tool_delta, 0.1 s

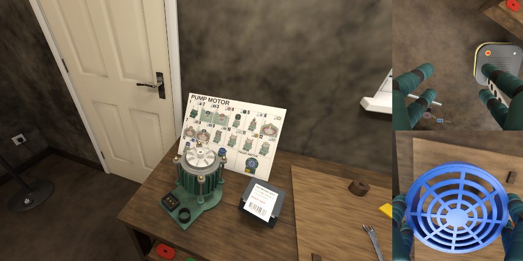R 719 496 69, 0 100 0, -98 0 20, 112, tips 19 -65 131, 19 64 131, -19 63 132, -19 -65 131. L -433 336 101, 0 100 0, 99 0 15, 56, tips 19 36 131, 19 -36 131, -19 -37 131, -19 36 131. Base. Head -9 35. Camera 578, 0 57 82, 100 0 0

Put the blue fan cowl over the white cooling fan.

R491535452500500501487t500516505i500474505m500472505r500527505 L500500500500500500499t500500500i500500500m500500500r500500500 B500500500
